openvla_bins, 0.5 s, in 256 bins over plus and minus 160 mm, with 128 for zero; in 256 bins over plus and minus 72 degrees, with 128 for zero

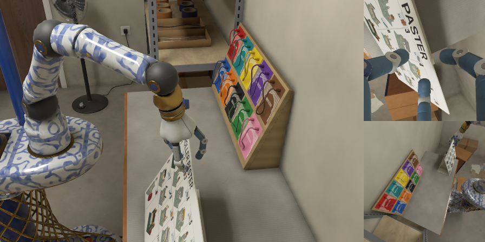R 14 100 966, 23 78 58, 70 28 -65, 44, tips 0 -30 146, 26 15 146, -26 15 147. Base. Camera 963, -1 -82 -57

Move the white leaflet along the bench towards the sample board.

127 146 134 131 140 143 78 128 128 128 128 128 128 128 128 128 128 128 128
